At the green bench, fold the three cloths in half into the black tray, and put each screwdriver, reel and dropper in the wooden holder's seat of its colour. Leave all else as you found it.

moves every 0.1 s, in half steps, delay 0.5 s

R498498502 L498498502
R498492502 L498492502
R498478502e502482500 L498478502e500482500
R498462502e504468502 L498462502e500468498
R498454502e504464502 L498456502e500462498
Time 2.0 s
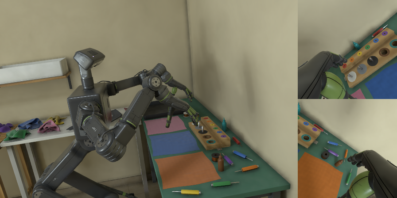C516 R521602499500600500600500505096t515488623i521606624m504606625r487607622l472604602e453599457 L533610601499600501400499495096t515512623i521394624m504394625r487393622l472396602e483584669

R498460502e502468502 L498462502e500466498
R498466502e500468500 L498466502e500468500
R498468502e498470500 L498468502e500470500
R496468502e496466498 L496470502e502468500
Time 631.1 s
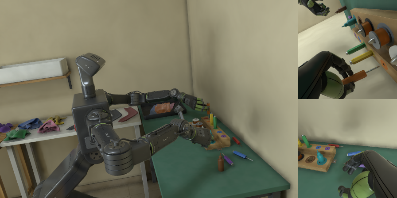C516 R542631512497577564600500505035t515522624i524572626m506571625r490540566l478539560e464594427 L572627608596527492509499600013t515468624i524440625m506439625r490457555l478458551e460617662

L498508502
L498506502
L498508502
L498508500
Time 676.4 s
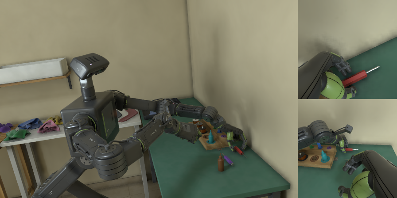C516 R529624512503576564600500496035t515522624i524572626m506571625r490540566l478539560e459593420 L593658533508597475401505486032t515477625i523430625m506430625r490460566l479461559e508615594

Lt500496500i500504500m500503500
Lt500495500i500505500m500505500
Lt500495500i500505500
Lt500495500i500505500m500505500
Lt500495500i500505500m500505500
Lt500496500i500505500m500505500
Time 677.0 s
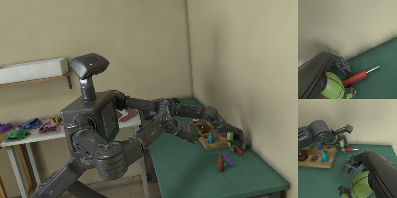C516 R529624512503576564600500496035t515522624i524572626m506571625r490540566l478539560e459593420 L593658533508597476401504486032t515477624i523430625m506430625r490460566l479461559e508615594

Lt500495500i500505500m500505500
Lt500500499i500501500m500506500
Lt500498499i500502499m500501499
Lt501492498i500504498m499503498
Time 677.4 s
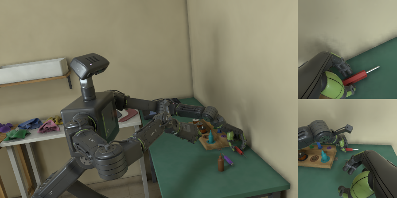C516 R529624512503576564600500496035t515522624i524572626m506571625r490540566l478539560e459593420 L593658533508597476401504486021t515471625i523436625m506434625r490460566l479461559e508615594

Lt501486496i499506498m499504497r500500497l500500497
Lt502483495i499508498m499507497
Lr500500497l501500497
Lt502485496r500500497l501499498
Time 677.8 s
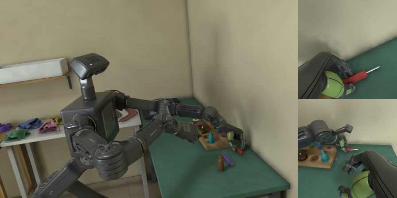C516 R529624512503576564600500496035t515522624i524572626m506571625r490540566l478539560e459593420 L593658534508597476401504486015t515469625i524439626m507438626r490460566l479461559e508615594

Lr500500497l501499498
L498498502r500500497l500500498
Lr500500497l500500498
hold
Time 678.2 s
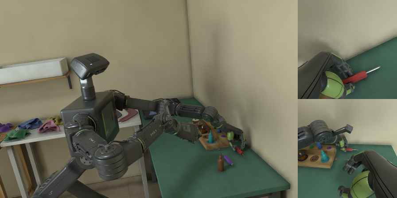C516 R529624512503576564600500496035t515522624i524572626m506571625r490540566l478539560e459593420 L593658533508597476401504486013t515467624i524440626m506439625r490460563l479461557e508615594

Lr500499498l500499498
hold
L498500502
Lr499499499l500499499
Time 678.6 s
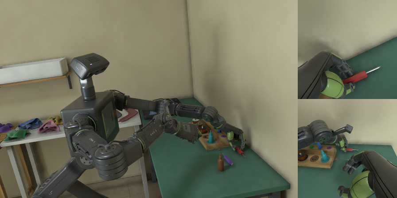C516 R529624512503576564600500496035t515522624i524572626m506571625r490540566l478539560e459593420 L593658533508597476401504486013t515467625i524440626m506439625r490460560l479460554e508615594

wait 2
L498490502i498509497m500507498r500499499
L496476502
L496452502500502496500
L492432502502504494500
L488420508506506494500
L484418512508510490500
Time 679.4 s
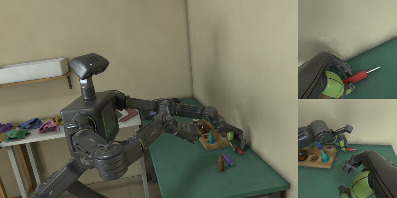C516 R529624512503576564600500496035t515522624i524572626m506571625r490540566l478539560e459593420 L593658533508597475401504486013t515467625i524440626m506439625r490459557l478458551e508615594

L482430520508512486500
L482442524508514482500e497482552
L482454530508518476500
L482464532508520474500
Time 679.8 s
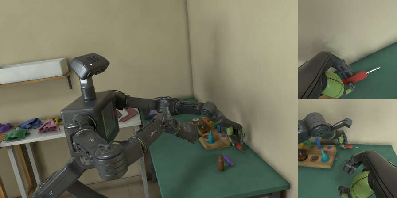C516 R529624512503576564600500496035t515522624i524572626m506571625r490540566l478539560e459593420 L592649534510597476401507487013t515467625i524440626m506439626r490458556l478458551e509612596

L482472534508520474500
L482474532506520474500
L482476532506520474500
L482474534508520472500
